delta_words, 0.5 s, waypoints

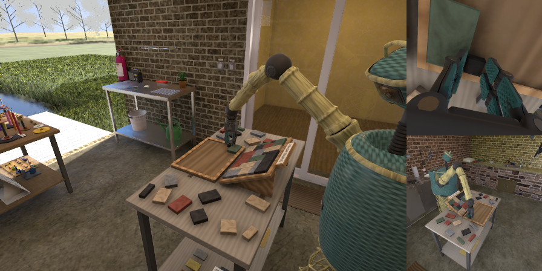R 178 704 1368, 0 100 0, -85 0 52, 34. Base. Camera 756, -1 43 90, 100 1 0

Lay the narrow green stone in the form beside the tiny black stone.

R up 10 away 3 ccw 1 open 11 B500500500
